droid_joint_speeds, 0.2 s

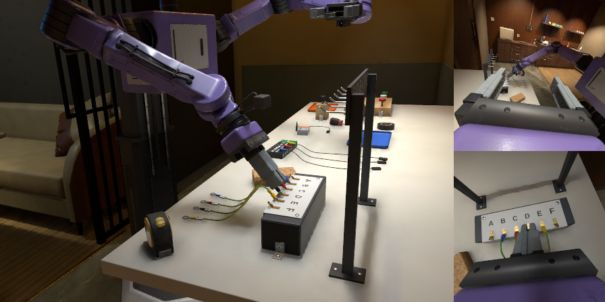R joints 114 67 40 97 54 31 37, 621 -407 91, 66 2 -75, 8 -100 4, 4. L joints 127 34 39 74 64 -94 105, 569 94 422, -17 -98 -7, -99 17 3, 94. Torso joints 760. Camera 897 -1021 354, -51 81 -29, 85 52 -4

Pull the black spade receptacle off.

[0.08, 0.09, -0.11, -0.25, 1.45, -0.49, -1.26, 1.00, 0.07, 0.05, -0.03, 0.11, -0.03, 0.05, -0.04, 0.00, 0.000]
